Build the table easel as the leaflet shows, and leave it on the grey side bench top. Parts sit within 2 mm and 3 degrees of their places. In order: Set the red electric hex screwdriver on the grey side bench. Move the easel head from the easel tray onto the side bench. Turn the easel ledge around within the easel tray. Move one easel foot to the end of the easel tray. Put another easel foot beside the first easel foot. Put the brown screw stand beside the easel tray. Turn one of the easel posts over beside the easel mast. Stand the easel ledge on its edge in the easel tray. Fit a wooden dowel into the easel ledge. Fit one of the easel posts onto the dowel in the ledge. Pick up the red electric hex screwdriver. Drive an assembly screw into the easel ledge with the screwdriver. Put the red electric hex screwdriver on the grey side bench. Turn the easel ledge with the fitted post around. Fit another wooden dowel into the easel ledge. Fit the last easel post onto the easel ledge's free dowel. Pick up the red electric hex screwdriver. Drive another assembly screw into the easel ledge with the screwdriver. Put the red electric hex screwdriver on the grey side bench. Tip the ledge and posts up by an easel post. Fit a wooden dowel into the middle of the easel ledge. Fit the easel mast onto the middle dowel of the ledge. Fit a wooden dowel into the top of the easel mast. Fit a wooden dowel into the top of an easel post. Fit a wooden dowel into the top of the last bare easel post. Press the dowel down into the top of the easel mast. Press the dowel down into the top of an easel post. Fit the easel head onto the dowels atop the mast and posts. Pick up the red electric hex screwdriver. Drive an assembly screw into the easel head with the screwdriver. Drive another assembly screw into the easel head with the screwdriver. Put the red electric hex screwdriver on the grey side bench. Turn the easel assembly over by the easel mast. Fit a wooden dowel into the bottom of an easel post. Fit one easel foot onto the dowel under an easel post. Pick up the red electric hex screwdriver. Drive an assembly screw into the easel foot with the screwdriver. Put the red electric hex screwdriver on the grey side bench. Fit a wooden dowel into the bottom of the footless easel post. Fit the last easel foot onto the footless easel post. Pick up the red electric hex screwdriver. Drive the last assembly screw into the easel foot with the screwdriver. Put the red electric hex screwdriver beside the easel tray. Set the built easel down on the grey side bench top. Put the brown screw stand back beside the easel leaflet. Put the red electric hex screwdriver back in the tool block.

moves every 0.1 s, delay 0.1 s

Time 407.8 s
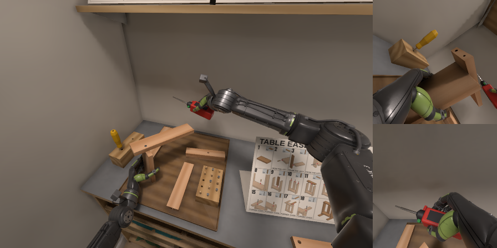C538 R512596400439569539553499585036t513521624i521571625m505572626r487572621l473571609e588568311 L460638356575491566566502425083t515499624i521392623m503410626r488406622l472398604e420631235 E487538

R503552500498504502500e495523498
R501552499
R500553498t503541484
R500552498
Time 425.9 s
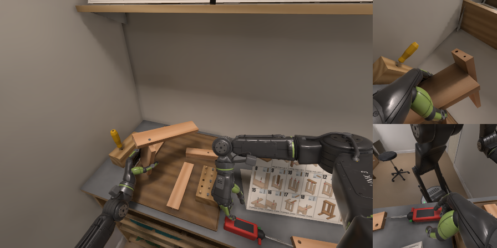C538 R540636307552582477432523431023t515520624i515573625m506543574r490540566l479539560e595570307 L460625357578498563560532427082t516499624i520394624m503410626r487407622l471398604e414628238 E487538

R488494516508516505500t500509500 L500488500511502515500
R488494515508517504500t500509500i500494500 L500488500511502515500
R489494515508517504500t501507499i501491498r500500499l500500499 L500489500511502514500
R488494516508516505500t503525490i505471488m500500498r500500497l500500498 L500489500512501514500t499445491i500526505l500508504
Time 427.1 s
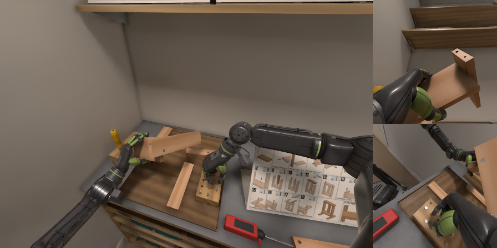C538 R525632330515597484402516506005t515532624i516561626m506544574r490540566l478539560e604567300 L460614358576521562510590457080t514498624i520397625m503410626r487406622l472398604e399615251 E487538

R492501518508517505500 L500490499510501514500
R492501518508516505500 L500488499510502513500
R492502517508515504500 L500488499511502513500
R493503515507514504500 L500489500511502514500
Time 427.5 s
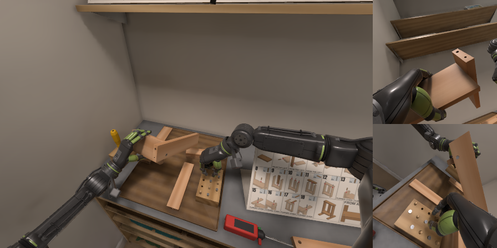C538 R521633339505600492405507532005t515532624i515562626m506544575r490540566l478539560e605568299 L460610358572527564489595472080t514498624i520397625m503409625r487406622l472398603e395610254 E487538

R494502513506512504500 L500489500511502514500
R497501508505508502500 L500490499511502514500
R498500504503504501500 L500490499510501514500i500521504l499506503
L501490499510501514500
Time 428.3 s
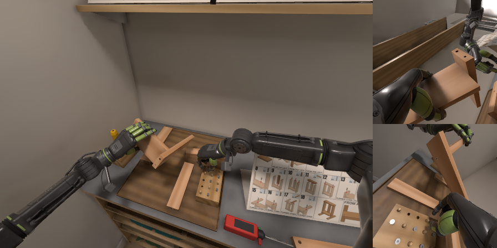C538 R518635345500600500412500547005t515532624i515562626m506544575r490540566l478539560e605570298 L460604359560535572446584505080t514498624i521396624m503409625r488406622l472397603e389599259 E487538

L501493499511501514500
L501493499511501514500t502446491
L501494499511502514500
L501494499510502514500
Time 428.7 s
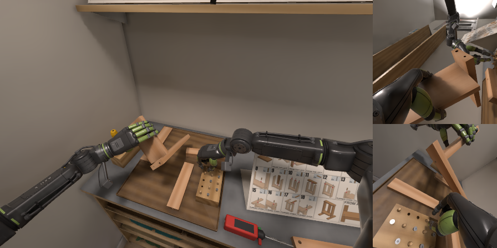C538 R518635345500600500412500547005t515532624i515562626m506544575r490540566l478539560e605570298 L461601359554535577429567519080t514498624i521396624m503409625r488406622l472398603e387594261 E487538

L501495499510502514500
L501495499511502514500
L501496499511501515500
L501497499511501515500
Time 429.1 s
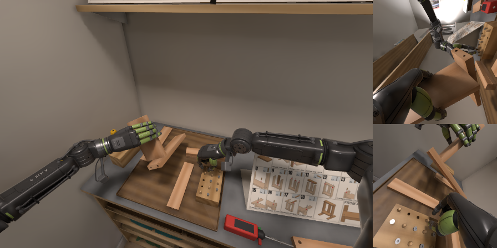C538 R518635345500600500412500547005t515532624i515562626m506544575r490540566l478539560e605570298 L461600360548534581416545531080t515498624i521395624m503409625r488406622l472398603e385588263 E487538

L501497499511502514500
L502497499511502514500
L501497499511501514500
L501497499509501512500
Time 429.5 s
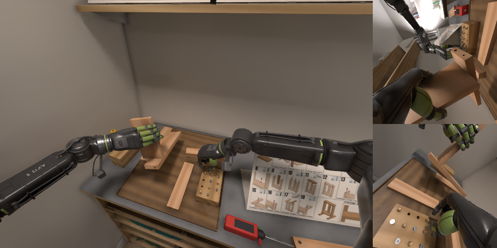C538 R518635345500600500412500547005t515532624i515562626m506544575r490540566l478539560e605570298 L461600360543530585410520538080t516497624i521395624m504409625r488406622l471398604e383583264 E487538

L501497499507501510500t498447491i500523505l500505503
L500497499505501507500
L500498498503501504500
Li500525506l501508504
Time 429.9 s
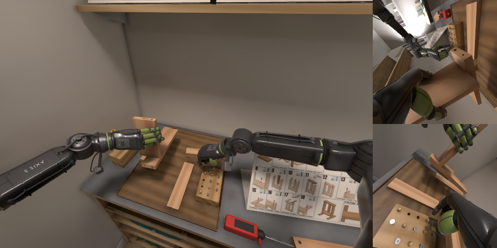C538 R518635345500600500412500547005t515532624i515562626m506544575r490540566l478539560e605570298 L462600360540528588409503540082t516497624i521392623m504408625r488405622l471397603e383580265 E487538

L500498499501500500500
hold
Lt497447491l501509504
hold
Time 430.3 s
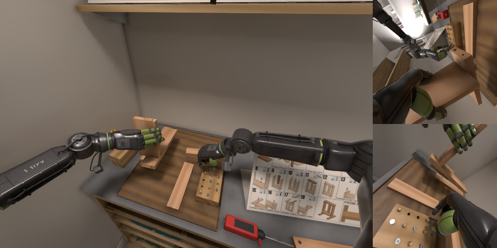C538 R518635345500600500412500547005t515532624i515562626m506544575r490540566l478539560e605570298 L462600360540527588409502541082t516497624i521391623m504408625r488406622l472398604e383580265 E487538

hold
L501508497500503500500t496447491l501506503
L502518497501507501500
L504525497501509501500
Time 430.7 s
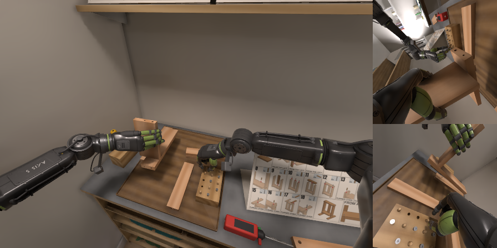C538 R518635345500600500412500547005t515532624i515562626m506544575r490540566l478539560e605570299 L462604360544527586411501545083t516497624i521391623m504408625r488406622l472397603e384582266 E487538

L504526498501509501500i501526506l501509504
L503523498500507501500
L501518498
L500516497t496447491r500509501l501506503
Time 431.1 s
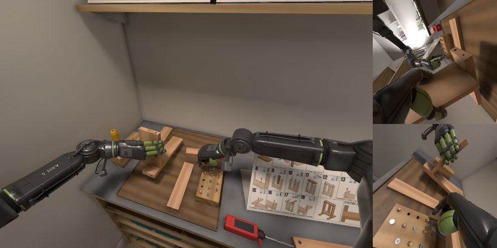C538 R518635345500600500412500547005t515532624i515562626m506544575r490540566l478539560e605570298 L464615360552528581416500554082t516497624i521393624m504408625r488406622l472398604e389588267 E487538

L500515498
L500515499
L500515499r500509501l501509504
L499515498
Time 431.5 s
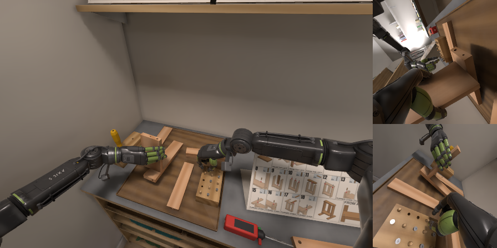C538 R518635345500600500412500547005t515532624i515562626m506544575r490540566l478539560e605570298 L464622360552528581416500554082t515497624i522393624m504408625r488405622l473397603e391592267 E487538

L500514498
L500511498m502516498l499507504
L500507499
L499503499
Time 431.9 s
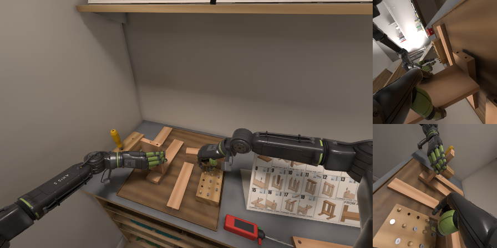C538 R518635345500600500412500547005t515532624i515562626m506544575r490540566l478539560e605570299 L464627360552526581416500554082t514497624i522393624m503408626r488405622l473395602e393595267 E487538

hold
Lt498448491i499523505r500509501l498510505
L500499500498500501500
hold
L500499499
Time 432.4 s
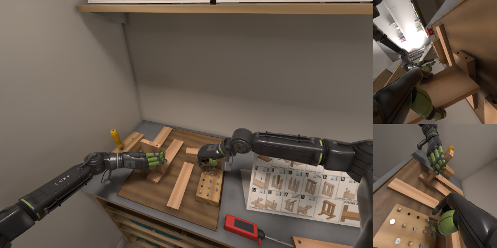C538 R518635345500600500412500547005t515532624i515562626m506544575r490540566l478539560e605570299 L464627360552527581416500554081t514497624i522394624m503408626r487405622l473396602e393595267 E487538

hold
L500501499t500448491i499523505l497509505
L500502499
L500503499
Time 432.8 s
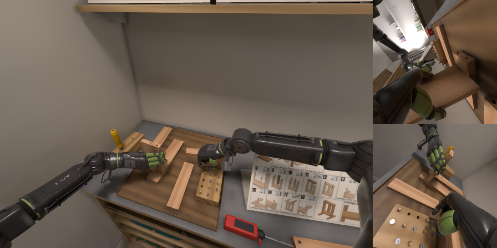C538 R518635345500600500412500547005t515532624i515562626m506544575r490540566l478539560e605570299 L464628360552527581416500554082t514497624i522394624m503408626r487405622l473395602e393596267 E487538

L500504499
L500504500
L500504500
L500499499500500500500
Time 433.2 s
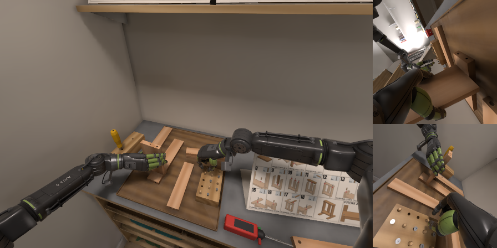C538 R518635345500600500412500547005t515532624i515562626m506544575r490540566l478539560e605570299 L464629360552526581416500554082t513497624i522394624m503407626r487405622l473395602e394597267 E487538

L500498500499500501500
Lt501448491i498522505l497511505
hold
hold
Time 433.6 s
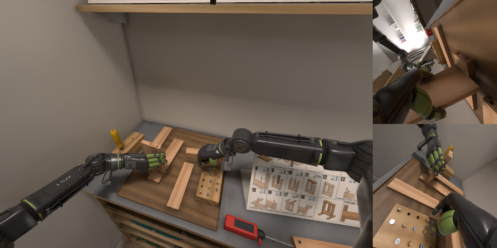C538 R518635345500600500412500547005t515532624i515562626m506544575r490540566l478539560e605570299 L464629360552526581416499554082t514497624i521393624m503407626r487405622l473396602e394596267 E487538

Li499524505l496507504
L499499499498500500500t501450492i499523505l497505503
Lt500476500i499510503m502508500r501504500l499504502
L500499499498500501500t500501500i500498499m500500501r500500501l500502501
Lt500502500m500498500r500498500l500501500
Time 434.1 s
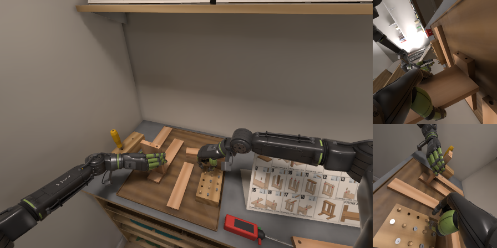C538 R518635345500600500412500547005t515532624i515562626m506544575r490540566l478539560e605570299 L464629360552526581416500554084t514499624i521393624m503407626r487404622l473396602e394596267 E487538

Lt499503500m500496499r500496500l500502501
Lt500512498i500501500m500488499r500491500l499501501
Lt501513498i500501501m501487499r500490500
Lm501493499r500494499
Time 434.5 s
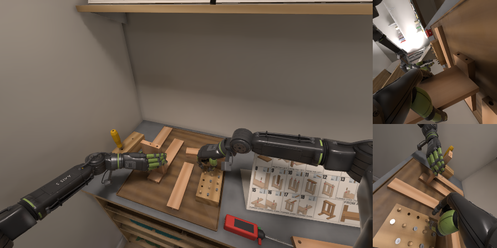C538 R518635345500600500412500547005t515532624i515562626m506544575r490540566l478539560e605570299 L464629360552528581416500554096t514509623i521393623m503397626r487396622l472395602e394596267 E487538

Lt501501500m501499500
Lr501501500
Li500501501l499501501
hold
Li500502501
hold
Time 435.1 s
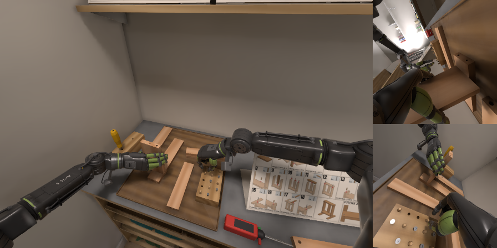C538 R518635345500600500412500547005t515532624i515562626m506544575r490540566l478539560e605570299 L464629360552528581416500554096t515513623i521394624m504393626r488394622l472396602e394596267 E487538

hold
Lt500499501
hold
hold
Li501501501
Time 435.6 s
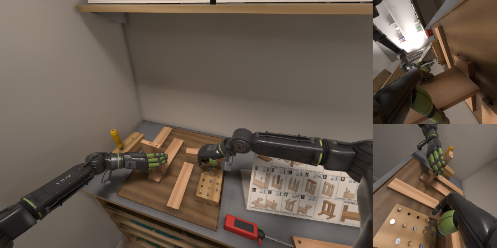C538 R518635345500600500412500547005t515532624i515562626m506544575r490540566l478539560e605570299 L464629360552528581416500554096t515513623i521394624m504393626r488394622l472396602e394596268 E487538

Lt500498501
hold
hold
Lt500496501
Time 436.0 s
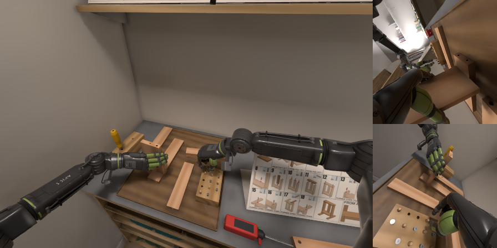C538 R518635345500600500412500547005t515532624i515562626m506544575r490540566l478539560e605570299 L464629360552528581416500554096t515515622i522394624m504393626r488394622l472396602e394596268 E487538

L498498498i500502501
L494494491t500495502
L490489483t500494502i499502501
L486485477t500498501
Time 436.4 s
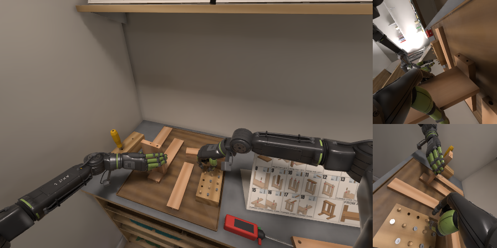C538 R518635345500600500412500547005t515532624i515562626m506544575r490540566l478539560e605570298 L462628357552528581416500554096t515511623i522395625m504393626r488394622l471396603e390594264 E487538

L484483473t500501500i500499500l500499500
L483482472t500503499i500498499
L485481473500501498500
L493477474498502494500
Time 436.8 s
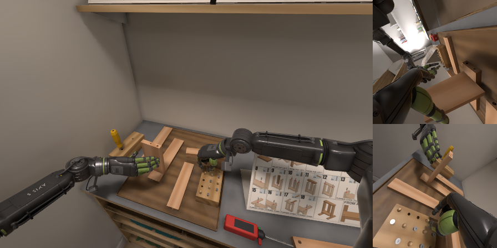C538 R518635345500600500412500547005t515532624i515562626m506544575r490540566l478539560e605570299 L455621346552528581416500554096t515511623i521395624m504393626r488394622l472397603e380590254 E487538

L501473475496503490500l500498499
L508469474495505487500
L511466474494506484500
L511466475494506483500
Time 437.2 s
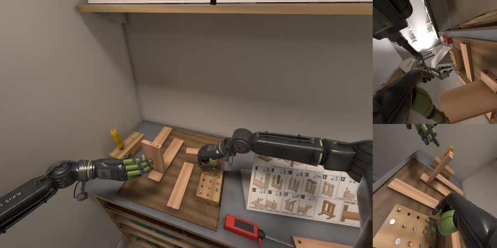C538 R518635345500600500412500547005t515532624i515562626m506544575r490540566l478539560e605570299 L457609335561524576420517558096t515512623i521394624m504393626r488394622l472396602e376589247 E487538

L511467476494506484500
L510469477493505484500
L508471479493505484500
L507473482493506484500
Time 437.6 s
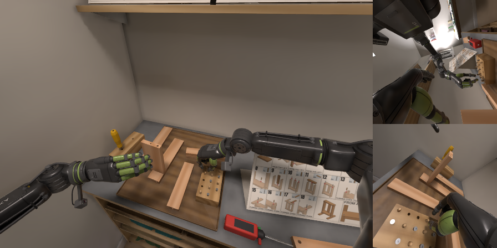C538 R518635345500600500412500547005t515532624i515562626m506544575r490540566l478539560e605570299 L461595324571516568432542561096t515512623i521394624m504393626r488394622l472395602e375590242 E487538

L507474483493506484500
L506476484492505484500
L505476485492505484500
L504477487492505484500
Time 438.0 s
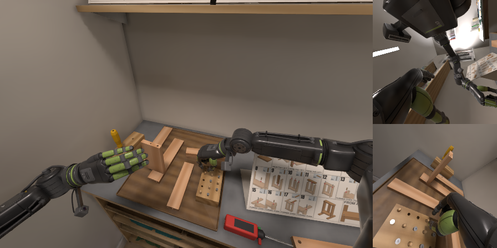C538 R518635345500600500412500547005t515532624i515562626m506544575r490540566l478539560e605570299 L464583317579506561450564559096t515512623i521394624m504393626r488394622l472395602e376592240 E487538

L502478489492505484500
L501480490491505484500e503506498
L500481491491504485500
L499482493491504485500
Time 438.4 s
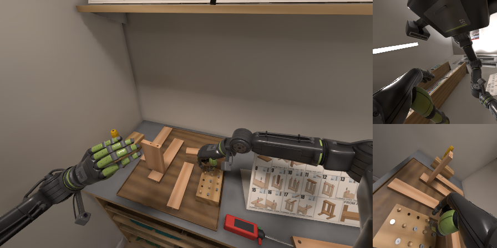C538 R518635345500600500412500547005t515532624i515562626m506544575r490540566l478539560e605570299 L465574312584494554472581552096t515512623i521394624m504393626r488394622l472395602e377595239 E487538

L498483494491504484500
L497484496491504484500
L497486497491504484500
L496488499490504485500
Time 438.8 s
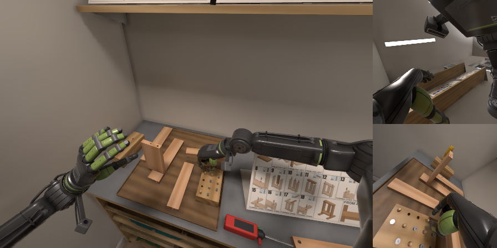C538 R518635345500600500412500547005t515532624i515562626m506544575r490540566l478539560e605570299 L464566310584482551495591541096t515512623i521394624m504393626r488394622l472395602e380600237 E487538

L495489500490504485500
L495491501490503485500
L495493503490503485500
L495496504489503485500
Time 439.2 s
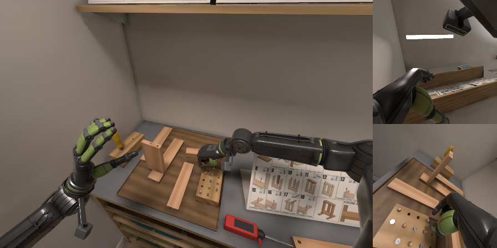C538 R518635345500600500412500547005t515532624i515562626m506544575r490540566l478539560e605570299 L462562311582471550518595525096t515512623i521394624m504393626r488394622l472395602e383606236 E487538

L494498506489502485500
L494500507489502486500
L494501508488502486500
L494504510488502486500
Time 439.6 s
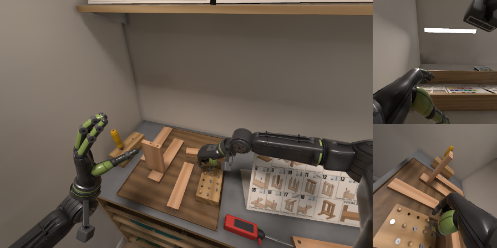C538 R518635345500600500412500547005t515532624i515562626m506544575r490540566l478539560e605570299 L459561315577463552539592507096t515512623i521394624m504393626r488394622l472395602e388612234 E487538

L494506511488502486500
L494509511488501486500
L495511511487501486500e514513495
L496514512487501487500
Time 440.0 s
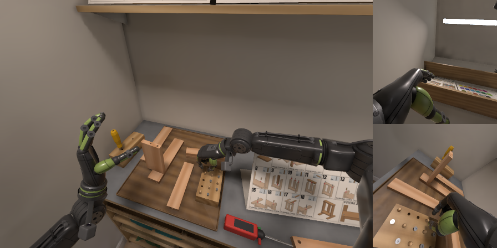C538 R518635345500600500412500547005t515532624i515562626m506544575r490540566l478539560e605570299 L456565320570458558558581489096t515512623i521394624m504393626r488394622l472395602e394618232 E487538

L496516513487500488500
L497519513486500488500
L498522513486500488500
L498525514486499488500
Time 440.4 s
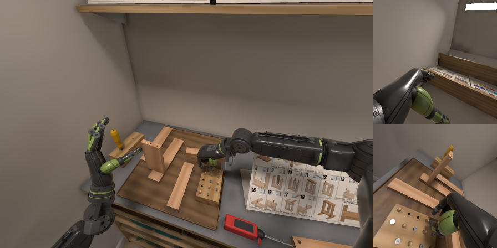C538 R518635345500600500412500547005t515532624i515562626m506544575r490540566l478539560e605570299 L455572327563458566571565473096t515512623i521394624m504393626r488394622l472395602e402624229 E487538

L499527515485499489500
L500529514485499490500
L500531513485498490500e521511495
L501534513485497490500
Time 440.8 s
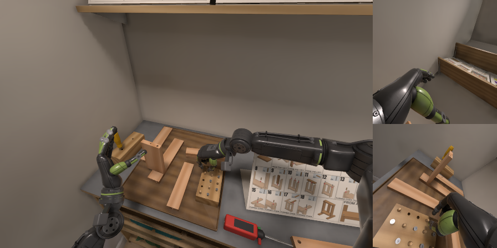C538 R518635345500600500412500547005t515532624i515562626m506544575r490540566l478539560e605570299 L454585334555464575581545462096t515512623i521394624m504393626r488394622l472395602e411629226 E487538

L503538513484497491500
L504541512484497492500
L505545511484496493500
L506547510483496493500
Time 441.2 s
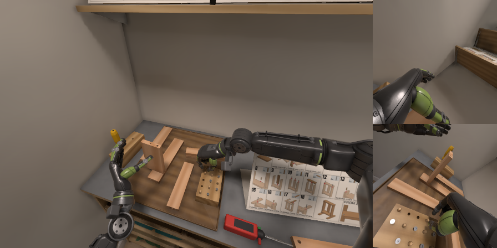C538 R518635345500600500412500547005t515532624i515562626m506544575r490540566l478539560e605570299 L455603341548476585587524457096t515512623i521394624m504393626r488394622l472395602e422633224 E487538

L507547509484496494500e522505500
L506542509486496495500e513502505
L504534507488497496500e504500510
L503525505491498497500e500500509
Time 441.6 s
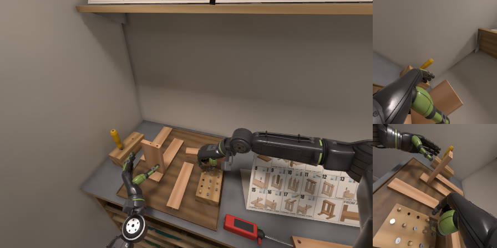C538 R518635345500600500412500547005t515532624i515562626m506544575r490540566l478539560e605570299 L458623346541492591591506459096t515512623i521394624m504393626r488394622l472395602e428635225 E487538

L502517503493498498500e498499508
L501510502e496498507
L500505501498499499500e495498506
hold
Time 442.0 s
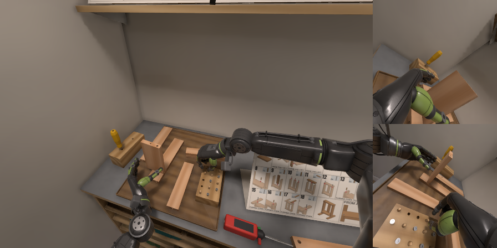C538 R518635345500600500412500547005t515532624i515562626m506544575r490540566l478539560e605570299 L459631348539499592592501461096t515512623i521394624m504393626r488394622l472395602e427634228 E487538

hold
hold
hold
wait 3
L503503506500502500500
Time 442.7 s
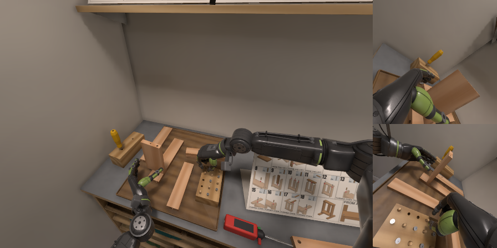C538 R518635345500600500412500547005t515532624i515562626m506544575r490540566l478539560e605570299 L459631348539500592592500461096t515512623i521394624m504393626r488394622l472395602e427634229 E487538

L507506514501503500500
L509504520
L509502521500501501500
L508500518
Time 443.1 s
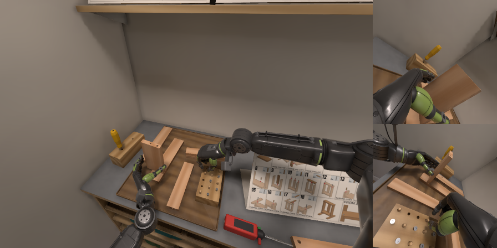C538 R518635345500600500412500547005t515532624i515562626m506544575r490540566l478539560e605570299 L463633356541499591591501459096t515512623i521394624m504393626r488394622l472395602e430633236 E487538

L506499514
L504498509
L503498505
hold
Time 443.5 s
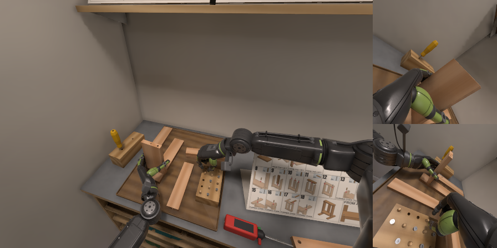C538 R518635345500600500412500547005t515532624i515562626m506544575r490540566l478539560e605570299 L465633361542500591591501458096t515512623i521393623m504393626r488394622l472395602e433633241 E487538

hold
Lt500495502i500506503m500505500r500505500l500504502
hold
Li500505502m500504500r500504500
Li500501501m500504500r500504500
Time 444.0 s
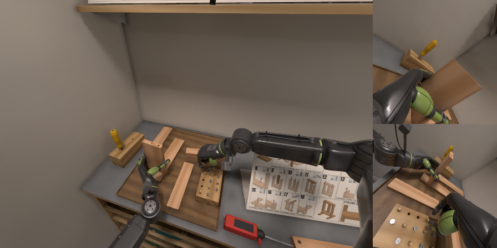C538 R518635345500600500412500547005t515532624i515562626m506544575r490540566l478539560e605570299 L465633361542500591591501458096t515513623i521394624m504398626r488398622l472399604e433633241 E487538

Lm500504500r500504500
Lm500504500r500504500
Lm500504500r500504500l500496498
Lm500504500r500504500
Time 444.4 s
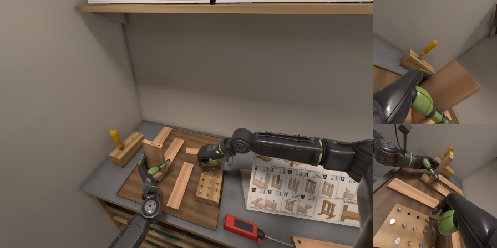C538 R518635345500600500412500547005t515532624i515562626m506544575r490540566l478539560e605570299 L465633361542500591591501458096t515513623i521393624m504403626r488403622l472399604e433633241 E487538

Lm500505500r500504500
Lm500505500r500499500
Lm500505500
Lm500499500r499500500
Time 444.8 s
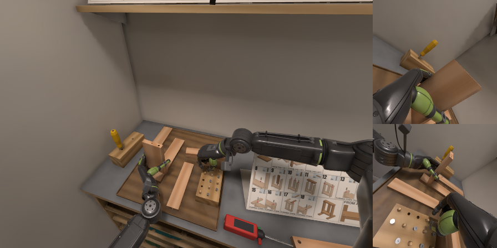C538 R518635345500600500412500547005t515532624i515562626m506544575r490540566l478539560e605570299 L465633361542500591591501458096t515513623i521393624m504408626r488404622l472395602e433633241 E487538

Lt500474505i499512504m500504500r500502500l500501501
Lt501453503i499523505m500511499r500505500l500502501
Lt503437496i499532505m500516498r500508501l500503502
Li499533505m500516498r500509501l500503502
